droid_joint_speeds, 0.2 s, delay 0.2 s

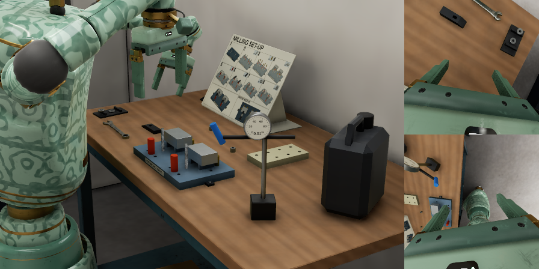R joints 149 67 -100 112 -120 147 -152, 396 -334 333, -1 1 -100, -61 -79 0, 110. L joints 125 92 -122 97 155 -121 97, 337 476 78, -32 -39 -86, -77 64 0, 101. Torso joints 224. Base. Camera 525 -1628 716, -3 93 -35, 100 3 -1

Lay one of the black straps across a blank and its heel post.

[0.00, 0.00, 0.00, 0.00, 0.00, 0.00, 0.00, 0.00, -0.10, -0.02, 0.04, -0.55, 0.10, 0.14, 0.11, 0.08, 0.000, 0.000, 0.000, 0.00]
